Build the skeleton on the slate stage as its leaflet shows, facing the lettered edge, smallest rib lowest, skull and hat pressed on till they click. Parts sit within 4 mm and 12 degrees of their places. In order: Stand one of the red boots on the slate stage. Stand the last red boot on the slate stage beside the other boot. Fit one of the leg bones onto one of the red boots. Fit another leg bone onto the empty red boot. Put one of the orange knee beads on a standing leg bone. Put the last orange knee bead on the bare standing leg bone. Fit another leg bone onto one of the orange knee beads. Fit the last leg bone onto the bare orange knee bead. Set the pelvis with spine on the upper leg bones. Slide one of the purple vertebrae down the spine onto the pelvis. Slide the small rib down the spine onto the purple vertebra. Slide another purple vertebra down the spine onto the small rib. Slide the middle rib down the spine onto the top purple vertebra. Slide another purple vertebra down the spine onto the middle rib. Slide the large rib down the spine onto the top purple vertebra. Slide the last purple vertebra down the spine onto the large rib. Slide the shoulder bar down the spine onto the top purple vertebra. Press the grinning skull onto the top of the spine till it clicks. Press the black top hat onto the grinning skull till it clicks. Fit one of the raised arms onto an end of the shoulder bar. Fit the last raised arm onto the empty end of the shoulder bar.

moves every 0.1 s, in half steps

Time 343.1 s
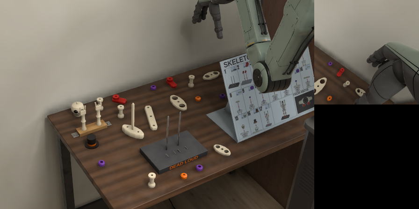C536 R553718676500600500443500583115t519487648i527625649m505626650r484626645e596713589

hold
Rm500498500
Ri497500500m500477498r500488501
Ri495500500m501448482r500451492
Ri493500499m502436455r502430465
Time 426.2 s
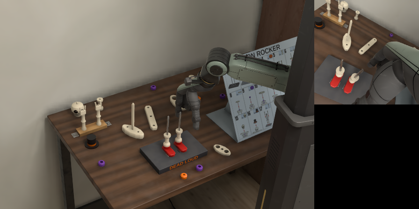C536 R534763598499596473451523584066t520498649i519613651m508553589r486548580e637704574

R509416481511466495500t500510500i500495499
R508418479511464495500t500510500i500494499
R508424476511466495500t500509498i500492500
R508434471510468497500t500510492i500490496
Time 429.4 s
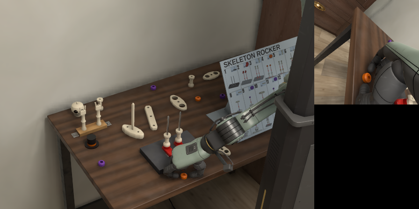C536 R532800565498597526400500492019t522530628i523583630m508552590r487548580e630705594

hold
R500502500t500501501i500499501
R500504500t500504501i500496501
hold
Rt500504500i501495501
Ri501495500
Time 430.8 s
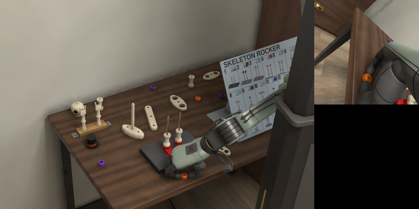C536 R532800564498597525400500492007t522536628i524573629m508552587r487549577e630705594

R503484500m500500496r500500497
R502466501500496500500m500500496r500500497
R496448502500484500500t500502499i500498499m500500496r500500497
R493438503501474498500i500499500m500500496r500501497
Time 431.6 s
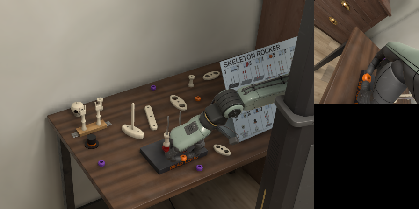C536 R529779565492596525406501466008t522537628i524574631m508553580r487550571e640703591

R477438508502472497500t500503499i501496498m500500498
R475438514502470497500i501495498m500500497r500501498
R474440518501470498500r500501498
R476446530501470498500t500504499m500501498r500501498
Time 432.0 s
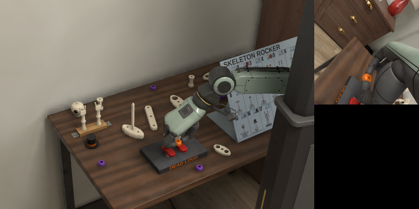C536 R524765568488596524416503445007t522537628i524573630m508553578r487551569e639704583

R478454541498468499500
R481464546497468500500
R485472551499468502500
R486478557500468500500
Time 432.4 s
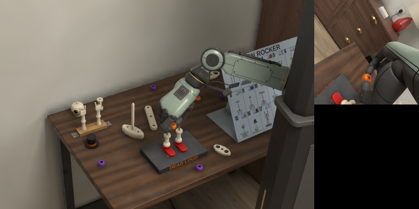C536 R519756578481596519432501426008t522537628i524573630m508554576r487552568e631706575

R488484561498468499500
R490490557498472499500
R492496549498476499500
R494506532500484497500
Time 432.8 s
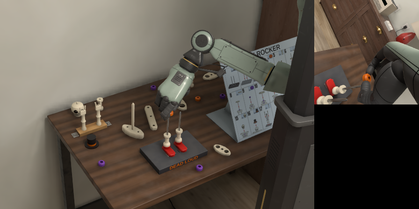C536 R517753589477596512450499413008t522537628i524573630m508554576r487552568e618708574

R498516516502492497500
R501516506t501502499
Rt500501500i500497499m500499501r500499501
Rm500499503r500499502
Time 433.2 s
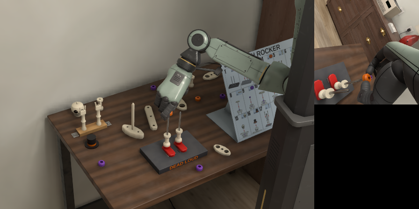C536 R517756591477597512454500411008t522537629i524573630m508554577r487551568e615709575

Rm500499504r500499503
Rr500499503
R498502499497500500500
R496506499
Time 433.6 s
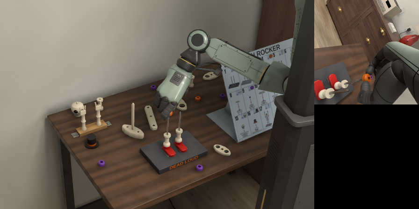C536 R517756591477597512454500411008t522536629i524573630m508553580r487550572e615709575

R497510500m500500502r500500501
R498510499
R500508500
R500508500
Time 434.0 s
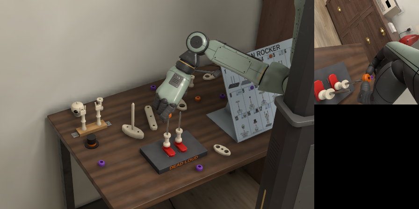C536 R516758591477597511453499411008t522536629i524573630m508553582r487550573e615709575

R500508500
R500508500
R500508500
R500508500
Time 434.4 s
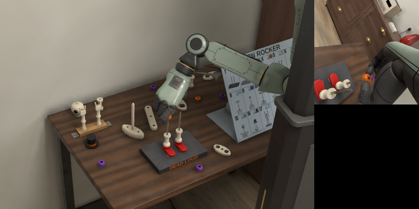C536 R516760591477597511454499411008t522536629i524573630m508553582r487550573e615709575

hold
hold
R500508500496500495500
R500516500492500487500
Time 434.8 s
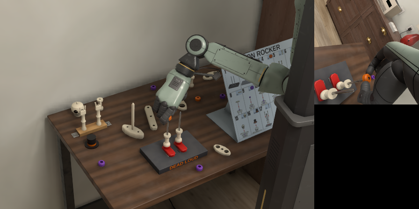C536 R516761591479597510454499411008t522536629i524573630m508553582r487550573e614709576

R499514502488500479500
R497508500486498475500
R497508500484498471500
R499508502485500469500
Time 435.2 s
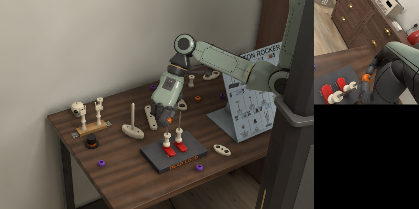C536 R517764591497600500454499411008t522536629i524573630m508553582r487550573e604709581

R499506502485500469500
R497506500485500469500t501502499m500500499
R497508500485500469500
R499508502484500471500
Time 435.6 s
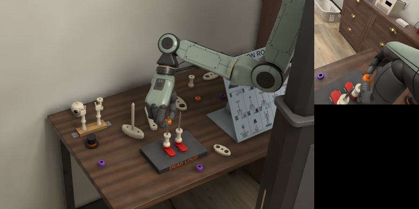C536 R517765591520597489454499411008t523536629i524573630m508553582r487550573e592708587

R499508502486500472500
R500514500488500476500
R500534500492500487500
R500550500
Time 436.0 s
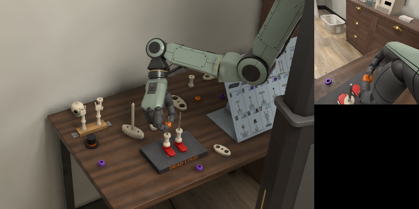C536 R518770590536591480454499411008t523536629i524573630m508553581r487550573e582706592

R500546500t500503499
R500532500r500500499
R500516500t500504499i501496498m500500499r500500498
Rt500503499i501497498m500500498
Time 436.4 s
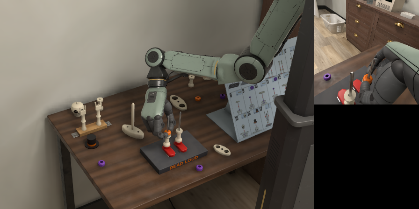C536 R518777590536591480454499411008t523536629i524573630m508553581r487550572e581706593

Rt500502499i501498499m500500499
Ri500498499m500500501r500500501
Rm500500501
R500502500t500501500i500499500r500500501
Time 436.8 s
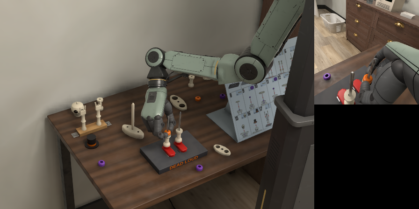C536 R518777590536591480454499411008t523536629i524573630m508553581r487550572e581706593

R500504500t500499500i501500500m500500499r500500499
Ri500501500
Rt500499500
Rt500498500i500501499
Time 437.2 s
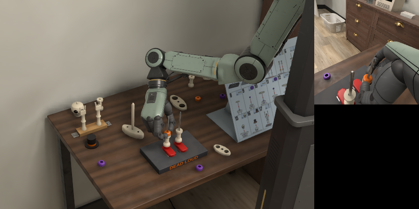C536 R518778590536591480454499411010t523535629i524574630m508553580r487550571e581706593

R499498502t500496501i500503500
R488486506t500493500i499508500m500500503r500499503
R476474512t500495499i499508500m500500506r500499505
R478474516500508500500t500499499i499505500m500500507r500499506
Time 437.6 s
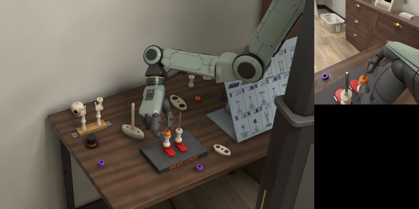C536 R515775592536591480454499411019t523528629i523581630m508553583r487549574e579705594

R483478520500516500500m500500506r500499505
R492484524500526500500
R497488528501534498500m500500502r500500502
R499492529501536498500
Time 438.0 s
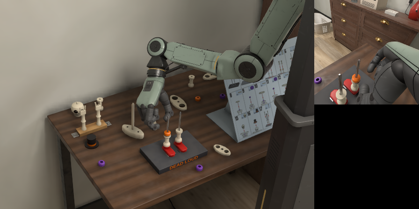C536 R513771597532591474438499422019t523530629i523583630m508553589r487548579e582706595

R498492530500536500500
R498492530502536501500
R500494530502536501500
R500494530500536500500
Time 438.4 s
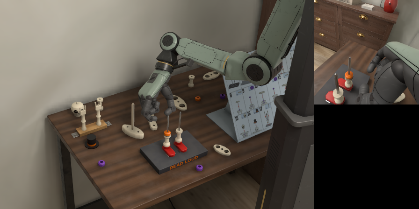C536 R512769603523591466418499442019t523530629i523583630m508553589r487548579e589707593

R500494530501536498500
R499494529501536498500
R499496529500536500500
R500496530502536501500
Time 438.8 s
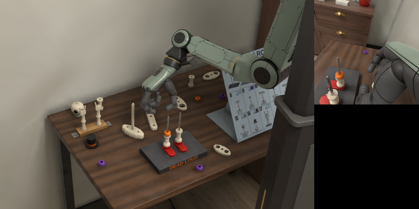C536 R511768610514591461405500467019t523530629i523583630m508553589r487548579e595708590

R503496530503536500500
R503496530501536498500
R500498530500536500500
R502500528500536500500
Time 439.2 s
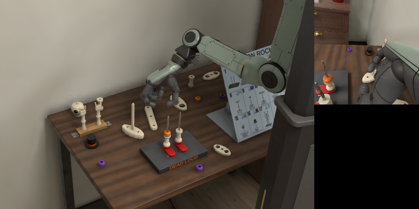C536 R511767616503591459400501495019t523530629i523583630m508553589r487548579e600709586

R503498530501536498500
R503498530501536498500
R503500530503536500500
R504502528503536500500
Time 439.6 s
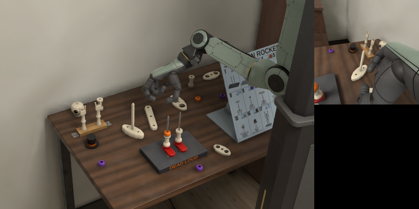C536 R511767623492591460403501523019t523530629i523583630m508553589r487548579e605709581

R504502528500536500500
R506502529500536500500
R506502529501536498500
R506502529501536498500
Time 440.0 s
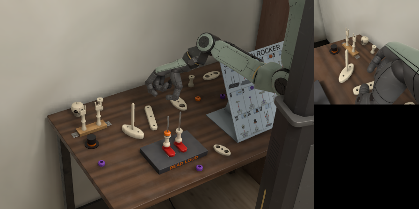C536 R512767630482591463413502549019t523530629i523583630m508553589r487548579e609709577

R506504529503536500500
R509506529503538500500
R510508527500538500500
R510508527500536500500
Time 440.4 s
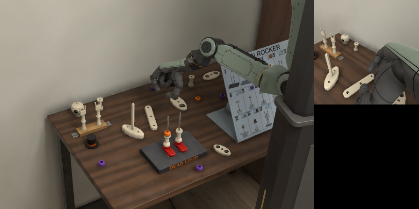C536 R513768637472591470430502572019t523530629i523583630m508553589r487548579e612709573

R512510528501536498500
R513510527501536498500
R514510525503536500500
R516512526503536500500
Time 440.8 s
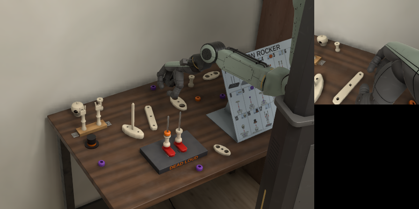C536 R516770643466592479453502588019t523530629i523583630m508553589r487548579e615709571

R517514525500536500500
R520516524500536500500
R521516522501538498500
R522516521501538498500
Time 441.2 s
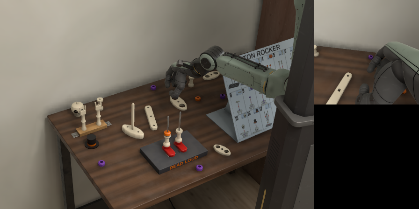C536 R520774649461591489479502598019t523530629i523583630m508553589r487548579e617708571

R524516522501536498500
R526518522501536498500
R526518522503536500500
R527518520503536500500
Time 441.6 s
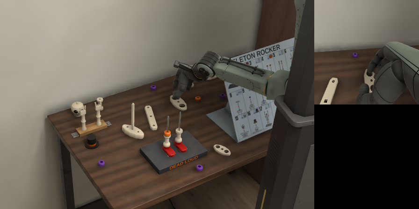C536 R526777655460591501507502600019t523530629i523583630m508553589r487548579e617708571

R531520518500538500500
R533520519500538500500
R536520519501536498500
R537520520501536498500
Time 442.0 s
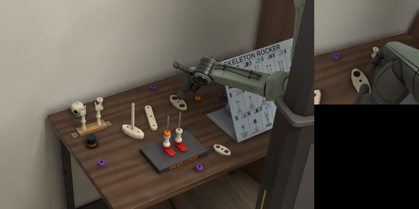C536 R533782659461591513534501594019t523530629i523583630m508553589r487548579e616709573

R540520519501538498500
R545520520501538498500
R546520521501536498500
R549520521501532498500
